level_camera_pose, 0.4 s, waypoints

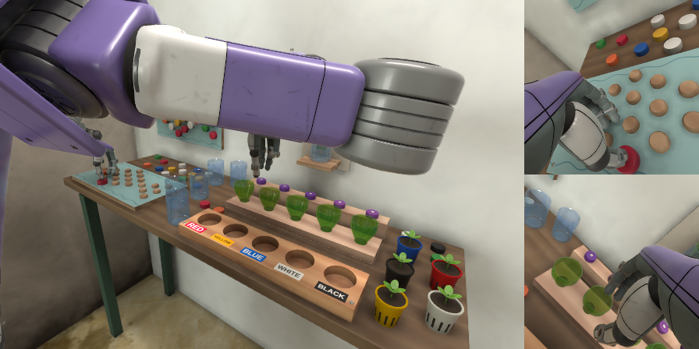R 5 222 615, 0 100 0, 33 0 94, 41, tips 15 19 124, 24 75 125, 6 75 125, -10 40 66. L -514 346 852, 0 100 0, -7 0 -100, 34, tips 14 -21 124, 24 -71 125, 7 -70 125, -10 -40 65. Base. Camera 1189, 1 36 93, 100 -4 0
R501555404500600500533500594041t500500500i500500500m500500500r500500500 L371587463500600500493500400034t500500500i500500500m500500500r500500500 B500500500

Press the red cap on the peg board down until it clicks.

R501556404500600500532500595041t500501500m501500500 L371591462500600500493500400032t501497500m500499500 B500499500
